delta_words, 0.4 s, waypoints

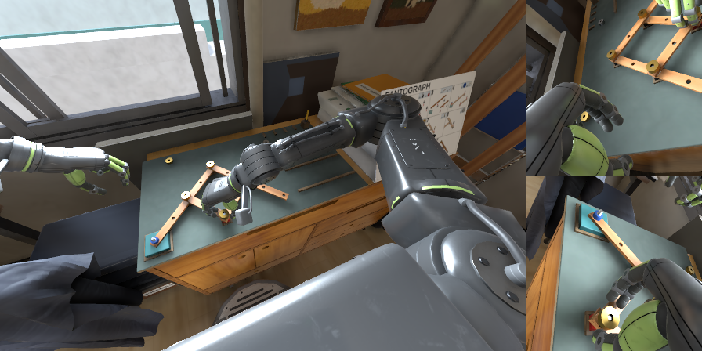R -112 451 228, -1 100 0, -100 -1 9, 37, tips 19 21 125, 22 73 125, 4 73 125, -10 40 59, -21 40 53. L -396 376 269, 0 100 0, -75 0 -66, 36, tips 14 -22 124, 23 -73 126, 6 -72 125, -10 -40 66, -21 -39 60. Base. Head -21 51. Camera 509, 0 78 63, 100 0 0

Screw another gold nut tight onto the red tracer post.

R up 2 away 2 ccw 2 close 13t496502500i503497500m502499500r500500507l501499507 L right 0t500500500i500500500m500500500r500500500l500500500 B500500500 E501500
